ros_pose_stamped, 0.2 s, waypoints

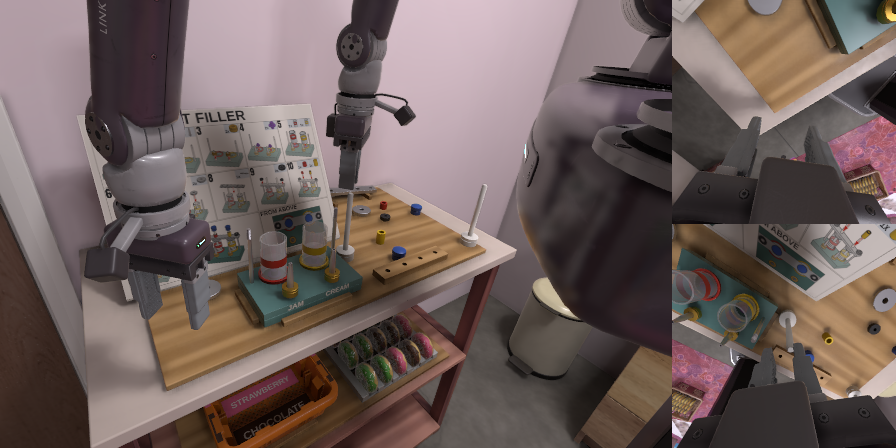R 430 -173 195, 1 1 -100, 30 -95 0, 24. L 466 189 125, 1 0 -100, -94 -34 -1, 54. Base. Camera 148 371 438, 42 -76 -49, -85 -52 7
right_pose: {position: {x: 0.4297, y: -0.1729, z: 0.1951}, orientation: {x: -0.988, y: -0.152, z: -0.003, w: 0.003}}
right_gripper: {position: 0.0236}
left_pose: {position: {x: 0.4661, y: 0.1886, z: 0.1250}, orientation: {x: -0.819, y: 0.574, z: -0.002, w: 0.002}}
left_gripper: {position: 0.0543}
base: {forward: 0.0000, left: 0.0000, turn_left: 0.000}

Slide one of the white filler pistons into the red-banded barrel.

right_pose: {position: {x: 0.4267, y: -0.1825, z: 0.1952}, orientation: {x: -0.989, y: -0.150, z: 0.000, w: 0.000}}
left_pose: {position: {x: 0.4661, y: 0.1886, z: 0.1250}, orientation: {x: -0.819, y: 0.574, z: -0.002, w: 0.003}}
base: {forward: -0.0002, left: 0.0001, turn_left: 0.000}
